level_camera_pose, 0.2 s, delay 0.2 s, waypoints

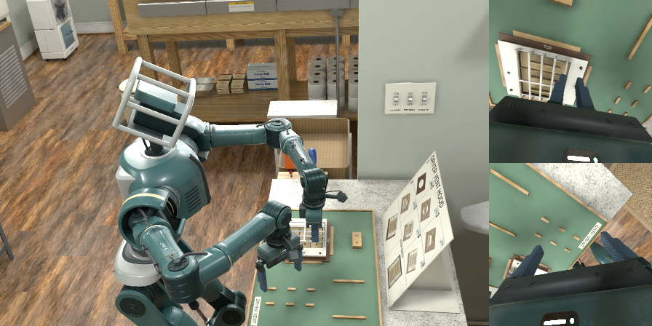R -5 1120 1197, -1 100 -1, -80 -1 -60, 110. L 110 1184 1435, 0 100 1, -13 0 -99, 20. Base. Camera 1267, -5 53 85, 100 9 0
R499780549499600499420499440110 L527796609500600501487500401020 B500500500

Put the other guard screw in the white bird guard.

L552796619501600501487501401020
